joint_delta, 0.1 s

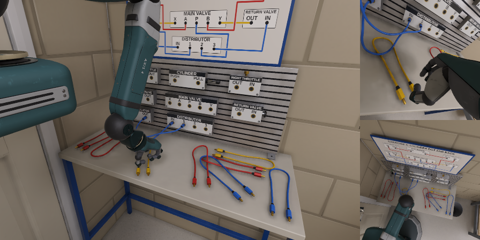R joints 8 75 129 -63 18, 409 -22 41, 8 18 -98, 93 -38 0, 13, tips 18 27 106, 17 67 108, 6 44 74. Torso joints 787. Camera -61 -391 466, 82 42 -39, 47 -88 2

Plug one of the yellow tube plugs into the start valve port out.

R501507494499498501t500500500i500500500m500500500
